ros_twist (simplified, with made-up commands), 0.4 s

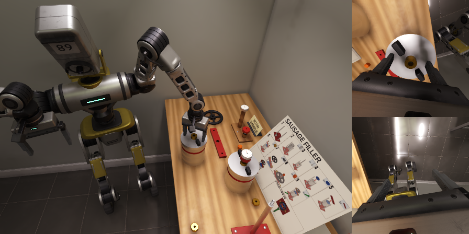R 294 -173 362, 0 0 -100, 0 -100 0, 110. L 279 380 165, 0 0 -100, -74 -68 0, 84. Base. Camera 864 66 891, -69 26 -67, 37 93 -1

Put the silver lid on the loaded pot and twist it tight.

right_twist: {linear: {x: 0.000, y: 0.000, z: 0.000}, angular: {x: 0.00, y: 0.00, z: 0.00}}
right_gripper: {position: 0.110}
left_twist: {linear: {x: 0.006, y: 0.004, z: 0.035}, angular: {x: -0.02, y: 0.00, z: 0.01}}
left_gripper: {position: 0.084}
cmd_vel: {linear: {x: 0.000, y: 0.000}, angular: {z: 0.000}}
